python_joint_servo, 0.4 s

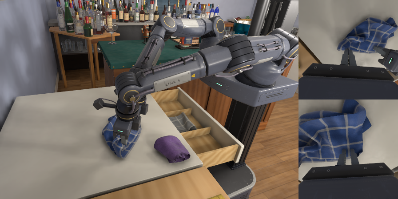R joints -12 91 27 44 -57 64 88, 602 57 796, 4 -3 -100, -67 -75 0, 14. L joints 12 82 31 30 -41 72 -28, 688 184 851, 0 -21 -98, -57 -80 17, 2. Torso joints 584. Base. Camera 837 680 1301, -37 -79 -49, -91 41 4
right.servo_j([-0.206, 1.582, 0.470, 0.763, -0.993, 1.121, 1.543])
right.gripper.move(0.014)
left.servo_j([0.209, 1.432, 0.548, 0.529, -0.720, 1.264, -0.497])
left.gripper.move(0.002)
torso.move(0.584)
base.move(0.000, 0.000, 0.000)

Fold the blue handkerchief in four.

right.servo_j([-0.205, 1.574, 0.467, 0.782, -0.994, 1.115, 1.554])
right.gripper.move(0.023)
left.servo_j([0.209, 1.433, 0.548, 0.529, -0.719, 1.264, -0.498])
left.gripper.move(0.000)
